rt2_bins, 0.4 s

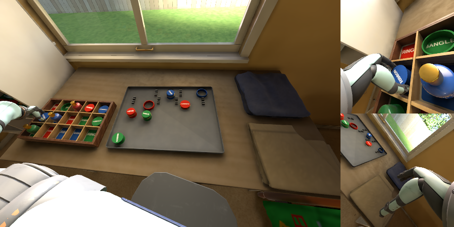R 298 -363 342, -1 0 -100, 92 39 -1, 81, tips 13 -10 103, 18 89 104, 3 90 105. L 246 831 35, 0 0 -100, -54 -84 0, 30, tips 13 -10 105, 13 -67 106, 5 -38 53. Camera 156 26 548, 51 22 -83, 32 -95 -6

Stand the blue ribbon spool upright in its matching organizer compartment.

0 128 128 128 128 128 128 0 128 128 128 128 128 128 128 128 128 128 128 128 128 128 128 125 128 139 128 128 116 128 128 128 132
